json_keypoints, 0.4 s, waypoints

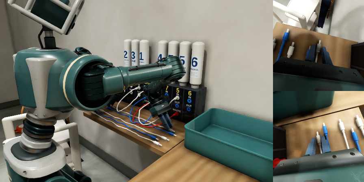R 479 -237 805, 0 -60 -80, -100 0 0, 19. L 481 234 805, -1 60 -80, 100 1 0, 22. Base. Camera -290 -740 1273, 69 66 -29, 69 -73 -1
{"right": {"points": [479.6, -164.9, 901.4, 498.8, -236.9, 805.3, 459.4, -236.7, 805.4]}, "left": {"points": [482.3, 161.4, 900.7, 502.5, 233.7, 804.7, 460.5, 233.5, 804.9]}, "base": [0.0, 0.0, 0.000]}

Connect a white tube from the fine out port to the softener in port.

{"right": {"points": [480.2, -163.5, 891.1, 499.6, -235.4, 795.0, 460.1, -235.4, 795.2]}, "left": {"points": [482.1, 161.3, 890.8, 502.3, 233.6, 794.8, 460.3, 233.4, 795.0]}}
